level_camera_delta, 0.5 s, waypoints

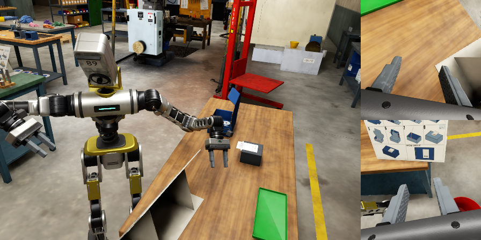R -449 551 774, 75 64 -14, -18 0 -98, 40. L 214 748 979, 8 72 -69, -92 -21 -33, 60. Base. Camera 887, 2 47 88, 100 -4 0

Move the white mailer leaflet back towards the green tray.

R500500500 L414463500448561534500
